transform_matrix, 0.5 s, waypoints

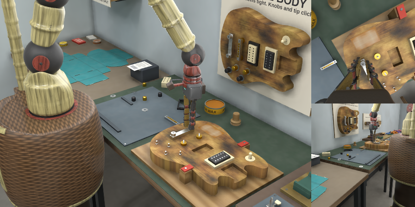R 506 -173 916, -1 0 -100, -25 -97 0, 15. Base. Camera -166 -1270 1695, 38 79 -47, 90 -44 -2
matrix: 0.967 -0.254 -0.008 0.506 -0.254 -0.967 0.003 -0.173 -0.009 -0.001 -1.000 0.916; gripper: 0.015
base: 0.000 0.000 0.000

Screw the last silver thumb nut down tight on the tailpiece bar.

matrix: 0.305 -0.952 0.001 0.507 -0.952 -0.305 0.001 -0.174 -0.001 -0.001 -1.000 0.917; gripper: 0.000
